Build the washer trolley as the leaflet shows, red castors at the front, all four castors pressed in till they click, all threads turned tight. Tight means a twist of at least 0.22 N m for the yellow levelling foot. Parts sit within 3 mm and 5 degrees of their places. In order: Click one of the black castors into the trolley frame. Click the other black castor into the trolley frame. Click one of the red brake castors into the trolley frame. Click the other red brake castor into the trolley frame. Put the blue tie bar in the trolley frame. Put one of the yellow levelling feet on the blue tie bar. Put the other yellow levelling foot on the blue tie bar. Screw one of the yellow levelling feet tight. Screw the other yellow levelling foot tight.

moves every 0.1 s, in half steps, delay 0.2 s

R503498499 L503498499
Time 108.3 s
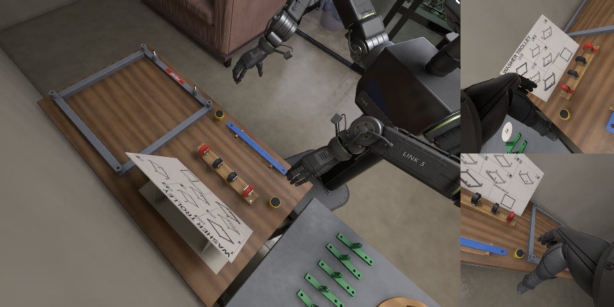C563 R530655409500600500408500460081t513490603i518589604m503590605r489590602l476588586e592587478 L566649315500600500592500540080t513510603i518411604m503410605r489410602l476412586e640589270

hold
Li501500500r500509501l500502501
Lm501500500r500536496l502520506
Li502500500m502500500r502553473l505545497
L503500499r502543457l506551473
Lr502519463l503531461
Ll501509472
Ll500500487
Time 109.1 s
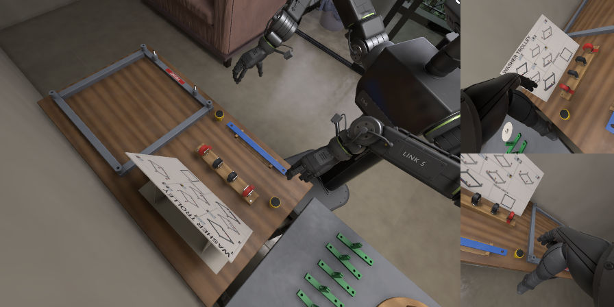C563 R530655409500600500408500460081t513490603i518589604m503590605r489590602l476588586e592587478 L566649315500600500592500540080t513510603i520411604m505410605r491467564l482468564e639589270

Lr500499496l501500495
hold
Ri501500500r500491501l500498501 Lr500500498
Rm501500500r500464495l502480506 Lr500500499
Ri502500500m502500500r502447473l505455497
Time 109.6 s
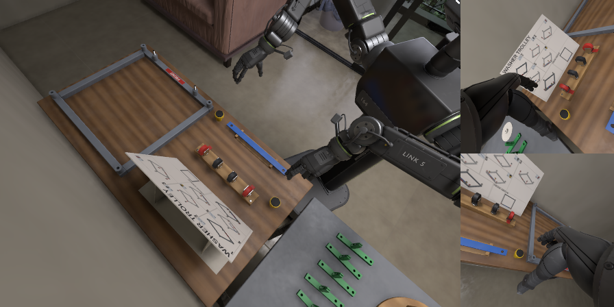C563 R530655409500600500408500460081t513490603i518589604m503590605r489590602l476588586e592587478 L566649315500600500592500540080t513511603i520411604m505410605r491466556l482468550e639589270

Rr502458456l506449473
Rr502481463l503469461
Rl502491469
Rl500500489
Rr500501496l501500496 Li500501500
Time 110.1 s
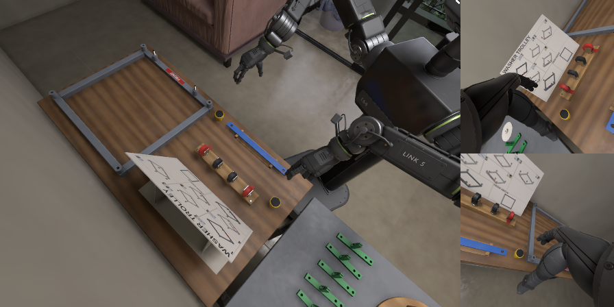C563 R530655409500600500408500460081t513489603i520589604m505590605r491533559l482532554e592587478 L566649315500600500592500540080t513511603i520411604m505410605r491466556l482468550e639589270

Rr500500498 L516502487496506502500t500494501i500509501m500506500
L538504465490516508500t500489501i500514501m500512500
Rr500500499 L565510437484528513500t500488501i500514500m500512500
L590514413477540516500t500488500i500512500m500512500
L604518401475546517500t500488500i500505500m500512500e669572422
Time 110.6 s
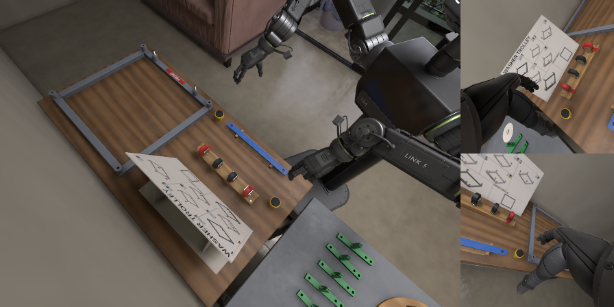C563 R530655410500600500408500460081t513489603i520589604m505590605r492533556l482532551e592587478 L569650312498600497593503535069t513502604i520423605m505419605r491466556l482468550e646591265

L610520395473548518500t500495500i500505500m500505500e693598436
L609522397472548520500t500495500m500505500e712636455
L606522397472550520500t500490499i500506500m500504499r500500499l500500499e721668485
L608522394471550519500t500498500i500501500m500502500r500500499l500499500
L611522393471548519500t500491499i500504500m500505499l500500499
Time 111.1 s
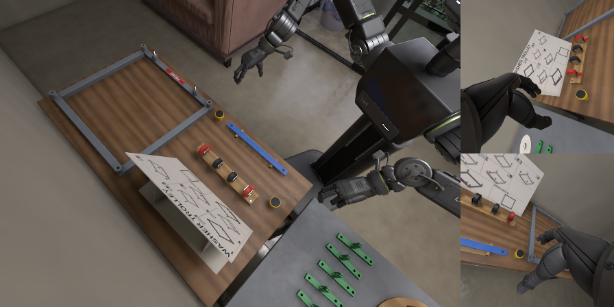C563 R530655409500600500408500460081t513489603i520589604m505590605r492533556l482532550e592587478 L589654291480597482598520501045t513490605i520433605m505432605r491466556l482468550e686613253

L614522393471546519500t500503500i500498500m500499500r500500501l500500501
L611520393470546521500
L610520391470548521500e617590610
L609520390471548519500e579578595
L601520397473546518500e543574574
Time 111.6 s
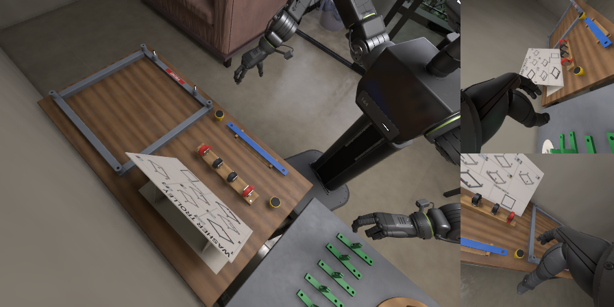C563 R530655409500600500408500460081t513489603i520589604m505590605r492533556l482532550e592587478 L613658267457586473586530459042t513488604i520433605m505433605r492466556l482467551e724642272

L587516411478540519500r500500499
L563510436484530513500
L536504467
L515500488496508502500
L504498498
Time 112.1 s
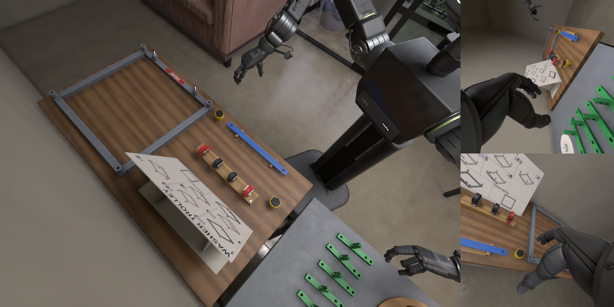C563 R530655409500600500408500460081t513489603i520589604m505590605r492533556l482532550e592586478 L629661250441577474569531435043t513488604i520433605m505433605r492466555l482467551e729654282

hold
hold
hold
R501500506
R497502515497504501500
R493506529494506501500
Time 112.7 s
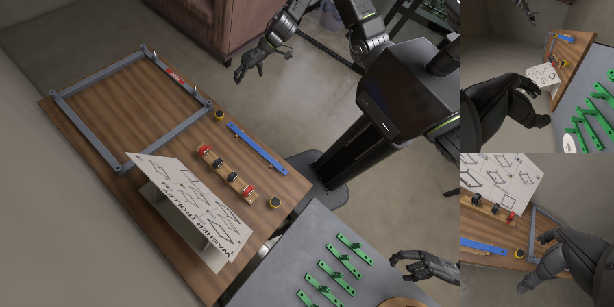C563 R530655409500600500408500460081t513489603i520589604m505590605r492533556l482532550e592586478 L630661249441576474568531433043t513488604i520433605m505433605r492466555l482467551e729654282

R490510541490510501500e515546539
R488520552488510500500e519564548
R486532553485512497500e519588555
R489548550482510495500e519608555
R491566535478508493500e513630549
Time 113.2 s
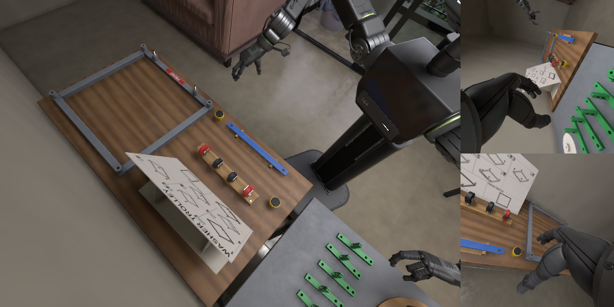C563 R528657416500600494406498465081t513489603i520589604m505590605r492533556l482532550e595596486 L630661249441576475568531433043t513488604i520433605m505433605r492466555l482467551e729654282

R497582508477502492500e502644533
R503596473476496489500e490662515 Le500502500
R511602428474486488500e474678488
R520600375473474490500e455680456
R533590326475460491500e438674423
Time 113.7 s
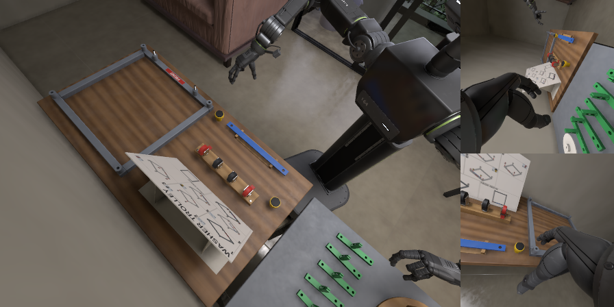C563 R527675417507597476406499467081t513489603i520589604m505590605r492533556l482532550e595627492 L630661250441576475568531433043t513488604i520433605m505433605r492466555l482467551e729654282

R548570282478448497500e424656390
R568542248483438503500e410632357
R590514224487428513500e402600328
R617486218492420523500e402566306
R640464226496416531500e408530294
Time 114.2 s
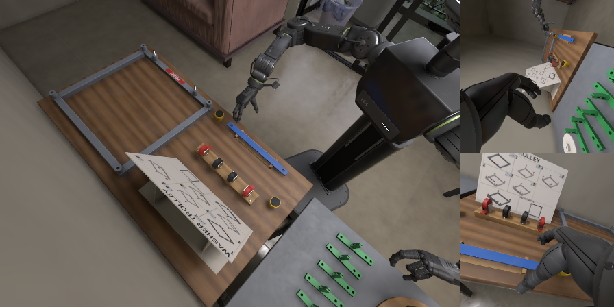C563 R538689372520593468424494435081t513489603i520589604m505590605r492533556l482532550e579658469 L630661249441576474568530433043t513488604i520433605m505433605r492466555l482467551e729654282

R660450246501414542500e420496287
R672446275506414549500e436466288
R676448312508418558500e457444297
R672456348510422562500e475428313
R660466380510430562500e493424333
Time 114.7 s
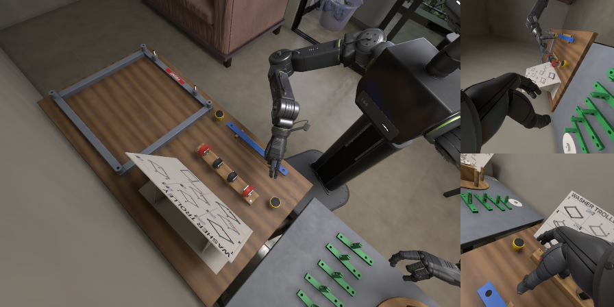C563 R565682325511597479472483405081t513489603i520589604m505590605r492533556l482532550e563658425 L630661249441576474568531433043t513488604i520433605m505433605r492466555l482467551e729654282

R643478410511438560500e506422353
R621486433509446556500e516424374
R598494452508456550500e520434401
R576498468506466542500e521442421
R555500481505474532500
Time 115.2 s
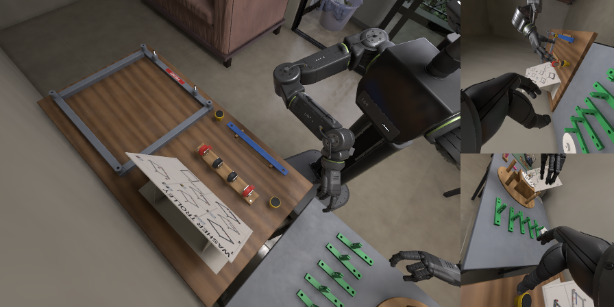C563 R597676301474595485528492404081t513489603i520589604m505590605r492533556l482532550e564642395 L630661249441576474568531433043t513488604i520433605m505433605r492466555l482467551e729654282

R534500491503484521500
R517500497
R507500500501496503500
hold
hold
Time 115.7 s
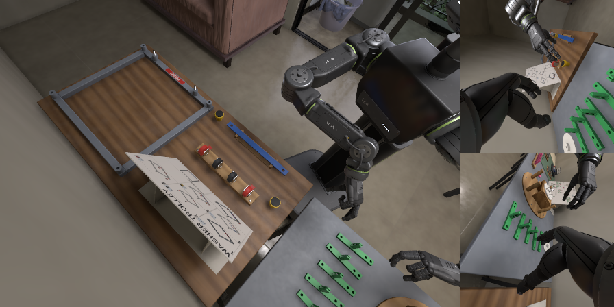C563 R604676298461591483540500408081t513489603i520589604m505590605r492533556l482532550e567637387 L630661249441576475568531433043t513488604i520433605m505433605r492466555l482467551e729654282

R501498503
hold
hold
hold
R501496506
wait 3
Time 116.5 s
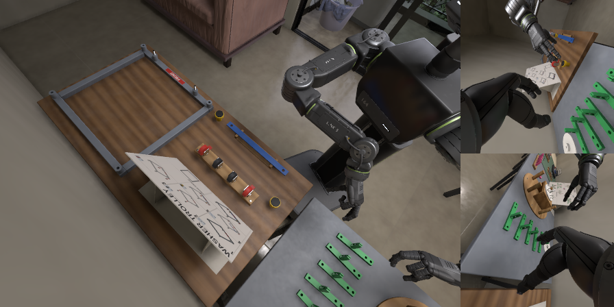C563 R604676298462591483540500409081t513489603i520589604m505590605r492533556l482532550e566637387 L630661249441576475568531433043t513488604i520433605m505433605r492466555l482467551e729654282

hold
B501496502
B502489505
B504480509
B506472513
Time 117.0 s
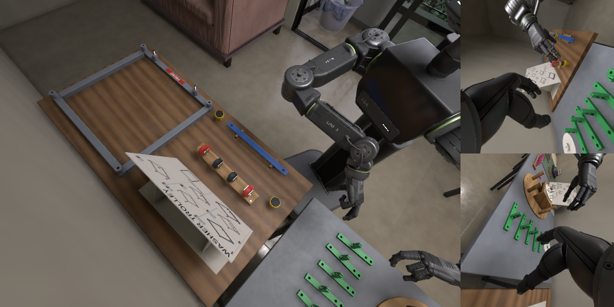C563 R603676299462591483541500409081t513489603i520589604m505590605r492533556l482532550e565637388 L630662251441576474569531434043t513488604i520433605m505433605r492466555l482467551e728654284

B508463518
B510455522
B512448525
B513443527
B514438529
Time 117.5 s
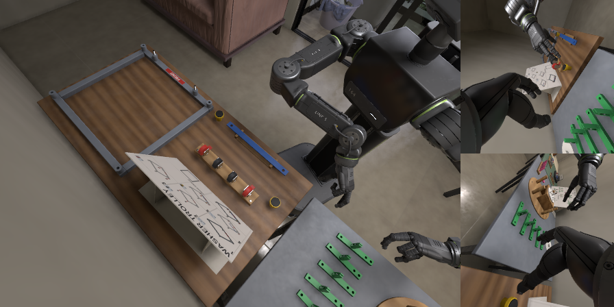C563 R597676311463591480547500412081t513489603i520589604m505590605r492533556l482532550e553637398 L626661264443576470573531438043t513488604i520433605m505433605r492466555l482467551e723654304

B515434531
B516430533
B517428535
B517427535
B517428534
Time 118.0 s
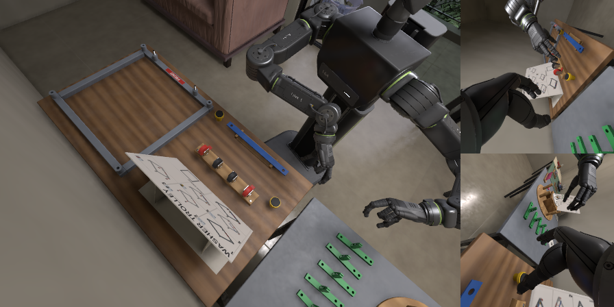C563 R582676333466591476558500418081t513489603i520589604m505590605r492533556l482532550e530637412 L617661290447576463580531448043t513488604i520433605m505433605r492466555l482467551e710654339

B516429533
B516432533
B515435531
B514440529
B512445526
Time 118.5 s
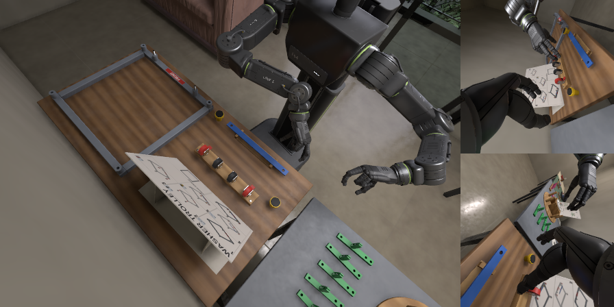C563 R568676350469591472566500425081t513489603i520589604m505590605r492533556l482532550e505637424 L607661311451576458585531457043t513488604i520433605m505433605r492466555l482467551e692654373

B511452523
B509459520
B507467516
B505475512
B503484507
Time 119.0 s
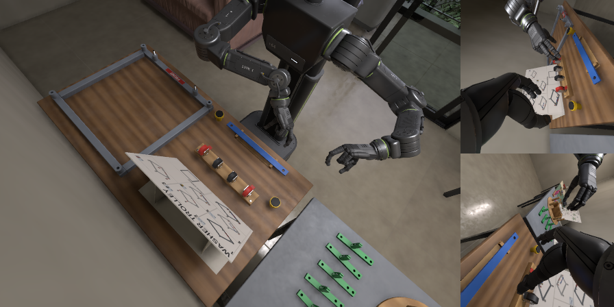C563 R556676362471591470572500430081t513489603i520589604m505590605r492533556l482532550e488637430 L598661326455576454588531464043t513488604i520433605m505433605r492466555l482467551e678654394

B502493503
B506498501
B516500500
B529500500
L491500499 B540500500
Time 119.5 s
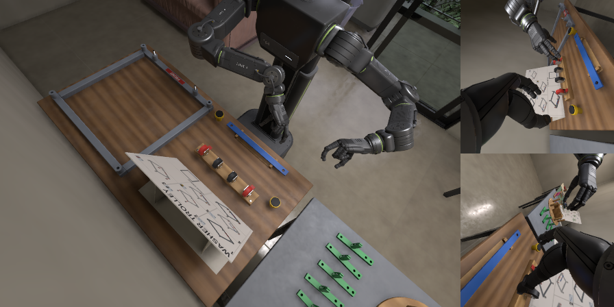C563 R553676362471591469573500431081t513489603i520589604m505590605r492533556l482532550e483637429 L596661327455576453588531465043t513488604i520433605m505433605r492466555l482467551e674654395

B549500500
B555500500
B558500501
B557500501
B553500500
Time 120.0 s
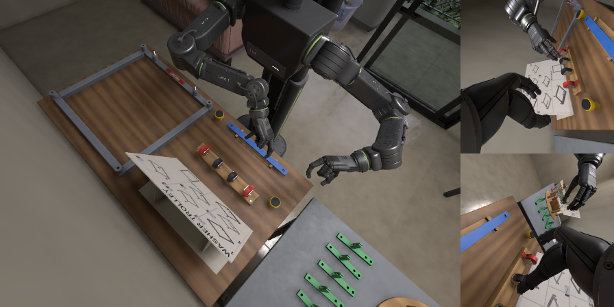C563 R533676341471591470573500431081t513489603i520589604m505590605r492533556l482532550e466637411 L576662306455576453589531465043t513488604i520433605m505433605r492466555l482467551e656654378

B545500500
B535500500
B524500500
B512500500
hold
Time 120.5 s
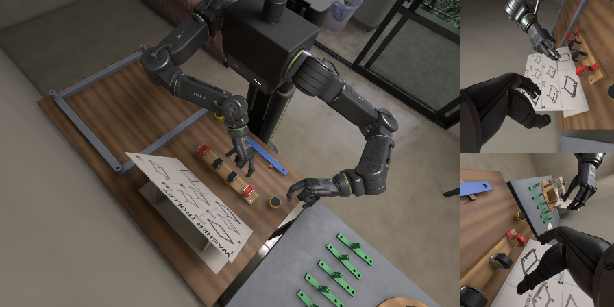C563 R520676328471591470573500431081t513489603i520589604m505590605r492533556l482532550e451637396 L563662293455576454589531465043t513488604i520433605m505433605r492466555l482467551e642655363

hold
hold
hold
hold
hold
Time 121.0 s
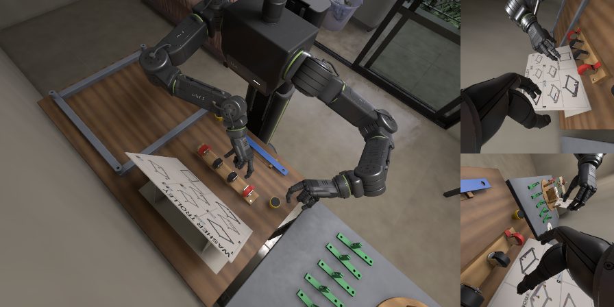C563 R520676328471591469573500431081t513489603i520589604m505590605r492533556l482532550e451637395 L563661293455576453589531465043t513488604i520433605m505433605r492466555l482467551e641654362

hold
hold
R499520504t500505501i500492501m500495500
R498544506t500510501i500487501m500489500
R499564509t500511501i500487500m500488500
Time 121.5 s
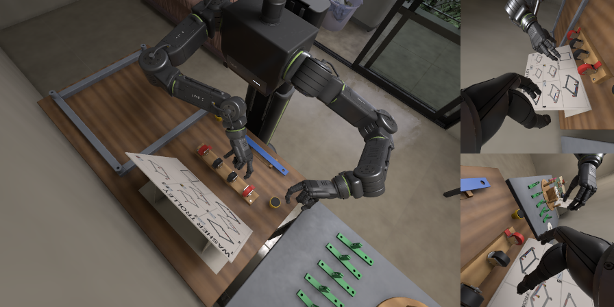C563 R520678328471591470573500431080t513492604i520584605m505587605r492533556l482532550e451637395 L563661293455576453589531465043t513488604i520433605m505433605r492466555l482467551e641654362

R499568509t500512500i500489500m500488500
R502558508t500512500i500495500m500488500
R500542507t500505500i500495500m500495500
R501524506499502502500t500505500i500496500m500495500
Rt500505500i500497500l500500499
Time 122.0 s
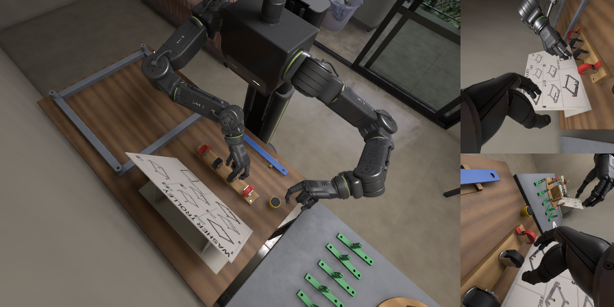C563 R520690329471591470573500431050t513508605i520570605m505570605r492533556l482532550e451645397 L563661293455576453589531465043t513488604i520433605m505433605r492466555l482467551e641654362

Rt501518498i499492499m500492498r500501498l500500498
Rt500501500i500499500m500499500r500501500l500501500
Rr500500501
Rr500500501l500500501
R499508502t500497500
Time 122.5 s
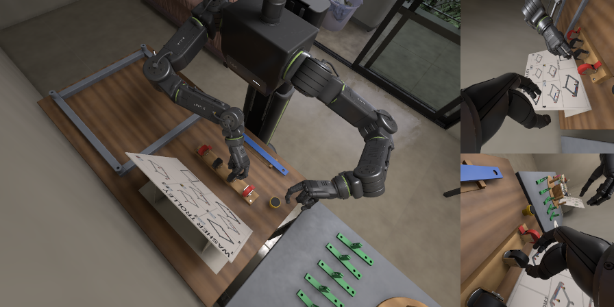C563 R520690329470590469572500431039t513514604i520566605m505566605r492534555l482533550e452646397 L563661293455576453589531465043t513488604i520433605m505433605r492466555l482467551e641654362

R499522502499500497500
R499540502
R499554502
R499558502
R499552502
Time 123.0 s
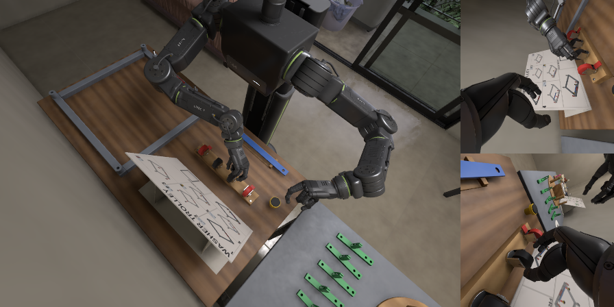C563 R520697328471591469572499431043t513511604i520567605m505567605r492534555l482533550e452649398 L563661293455576453589531465043t513488604i520433605m505433605r492466555l482467551e641654362

R501536503t500505500i500495500m500495500
R501520503
Rt500505500i500495500m500495500
Rt500504500i500495500m500495500
Rt500504500i500495500m500495500
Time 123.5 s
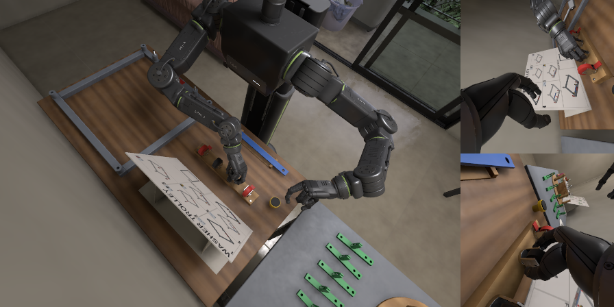C563 R520703328471591469572499431034t513516605i520562605m505562605r492534555l482533550e453654399 L563661293455576453589531465043t513488604i520433605m505433605r492466555l482467551e641654362

Rt500504500i500495500m500495500
Rt500504500i500495500m500495500
Rt500504500i500495500m500495500
Rt500503499i500498499m500498499
Rt501510497i499495498m500496497r500500498l500500498
R499498504t501517495i499492497m500493496l501500498
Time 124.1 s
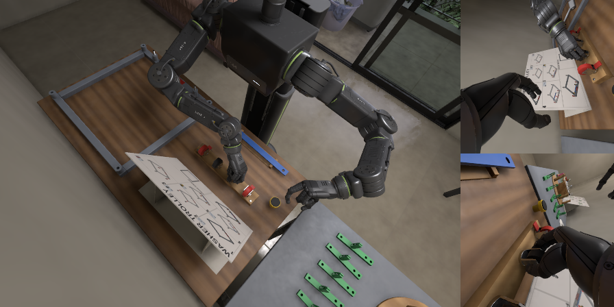C563 R520703328471591469572499431024t513519605i520556606m505556606r492534555l482533550e453654399 L563661293455576453589531465043t513488604i520433605m505433605r492466555l482467551e641654362

R499486504t501518495m500492497r500500497l501500498e496484495
R501468503i499491498l501500498
R501440503r500500498
R499414502r500500498l500500498
R494392506m499492497r500500498l500500498
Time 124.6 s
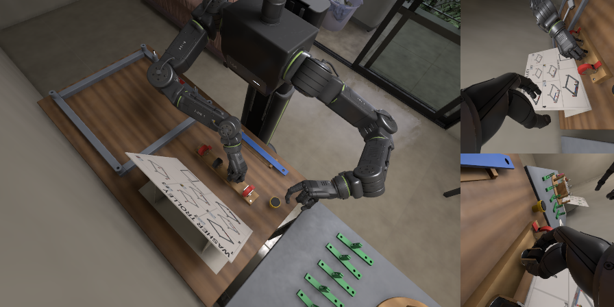C563 R520700328471591469572499431022t513521604i520556605m506556605r492534552l483533547e452651398 L563661293455576453589531465043t513488604i520433605m505433605r492466555l482467551e641654362

R482384510
R454402522r500500498l500501498
R423430538
R392462551e415464578
R371482558r500501498l500501499
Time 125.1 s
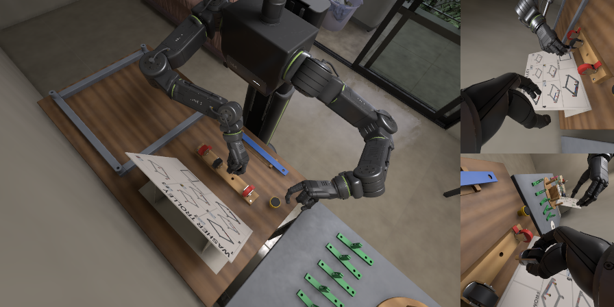C563 R514679331471591469572499431022t513521604i520556605m505556605r492534549l482534544e445640400 L563662293455576453588531465043t513488604i520433605m505433605r492466555l482467551e641654362

R361494562
R357498564502502501500
R357500564
R356500566t502517495r500501499l500501499
R356500566500502500500
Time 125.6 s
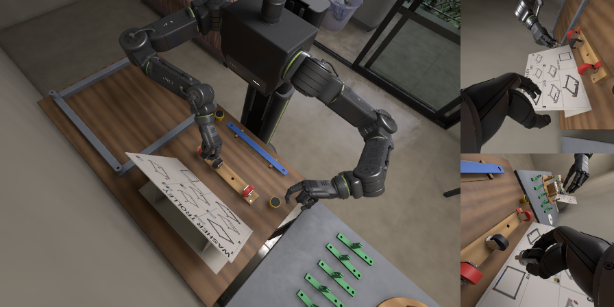C563 R489677342471591469572499431022t513521604i520556605m505556605r492534548l482535543e428635424 L563661293455576453588531465043t513488604i520433605m505433605r492466555l482467551e641654362

R354500565
R354500565
R357500561502502501500e487478618
R360498549502504501500e494478597
R366498529e499484564
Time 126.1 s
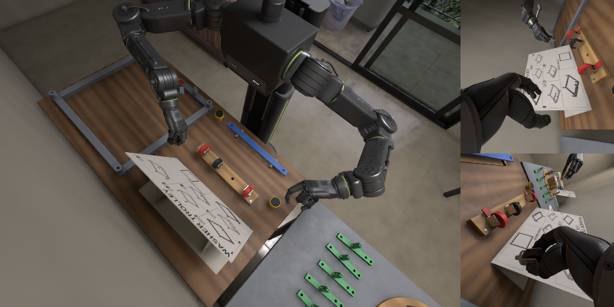C563 R456677356471591469572499430022t513521604i520556605m505556605r492535547l482536542e421632451 L563661293455576453588531465043t513488604i520433605m505433605r492466555l482467551e641654362

R373498489e499492516
R382498451500502500500
R387498416
R393500401
R399504395499502502500
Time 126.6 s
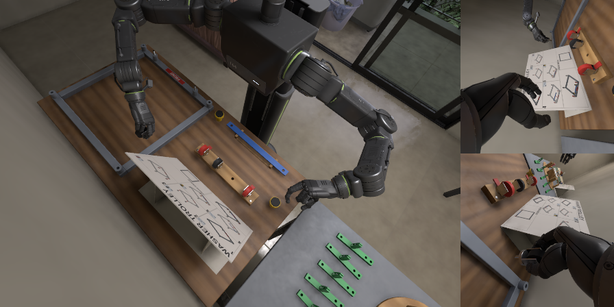C563 R432677354471591470571499429022t513521604i520556605m505556605r492535547l482536542e420630454 L563661293455576453589531465043t513488604i520433605m505433605r492466555l482467551e641655362

R407512401
R428536424e524522406
R452558449e523528429
R476564475e519534457
R491556489e514534476
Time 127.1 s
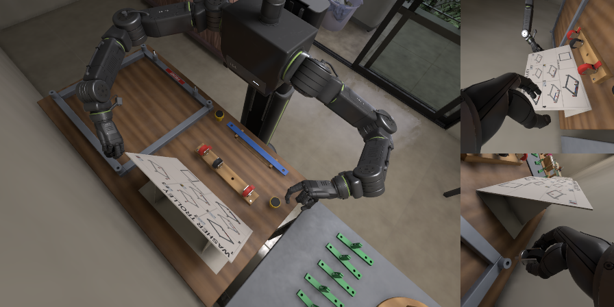C563 R413681335472591470570499429022t513521604i520556605m505556605r492535547l482536542e424635433 L563661293455576453589531465043t513488604i520433605m505433605r492466555l482467551e641654362

R499536497e508520488
hold
hold
hold
hold
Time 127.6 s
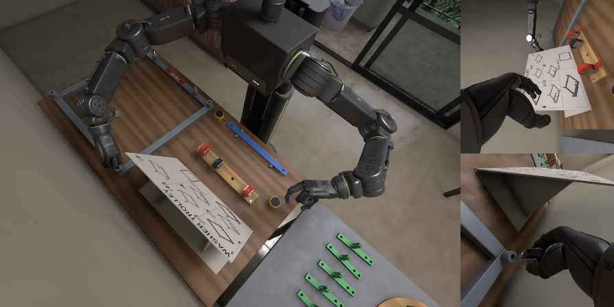C563 R410690332471591470570499428022t513521604i520556605m505556605r492535547l482536542e426639431 L563661293455576453589531465043t513488604i520433605m505433605r492466555l482467551e641654362

R501500503
R501502503501500498500
R501504503
R501506503502500497500
R501510503
R502512504
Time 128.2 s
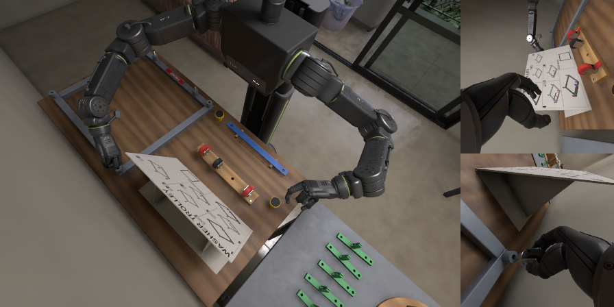C563 R411691332471591471570499428022t513521604i520556605m505556605r492535547l482536542e426640430 L563661293455576453589531465043t513488604i520433605m505433605r492466555l482467551e641654362

R502512504
R501508503
R501504503t500517495i499490497m500493498r499501500
hold
R501500503
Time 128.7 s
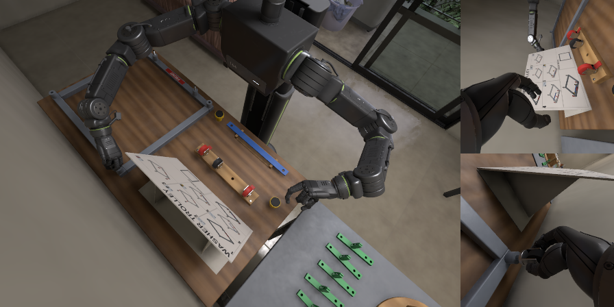C563 R411693332472592471570499428022t513521604i520556605m505556605r492535547l482536542e426641429 L563661293455576453589531465043t513488604i520433605m505433605r492466555l482467551e641654362

hold
hold
hold
R501504503
R501510503t503516495m500492497
R501518503
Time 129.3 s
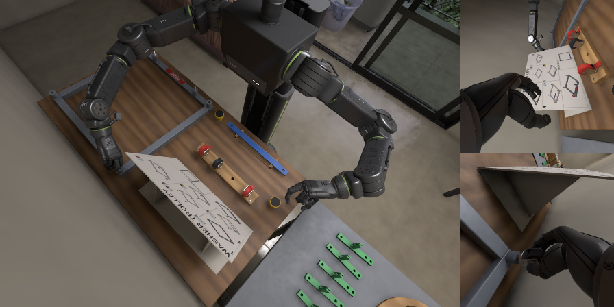C563 R411694332472592471570499428022t512521604i520556605m505557605r491536547l482536542e426641429 L563661293455576453589531465043t513488604i520433605m505433605r492466555l482467551e641654362

R501522503
R501524503
R501524503
R501522503
R501524503
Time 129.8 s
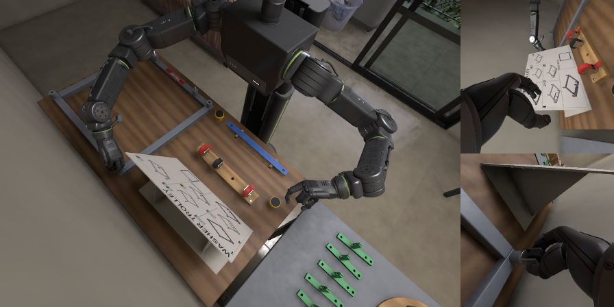C563 R411697332472592471570499428022t513521604i520555605m506556605r491536547l482536542e427643429 L563661293455576453589531465043t513488604i520433605m505433605r492466555l482467551e641654362

R498524503
R498520503
R498512503t503518496i499493498m499493498
R498504503
R498496503
